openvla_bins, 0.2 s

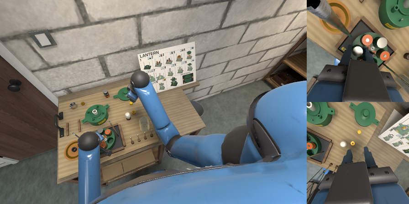R -103 -28 751, -22 27 94, 51 -79 35, 38. L -313 222 721, -29 32 90, 63 -65 43, 38. Base. Camera 815, 0 -56 -83

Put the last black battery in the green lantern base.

128 128 128 128 128 128 103 128 120 116 128 128 128 103 128 128 128
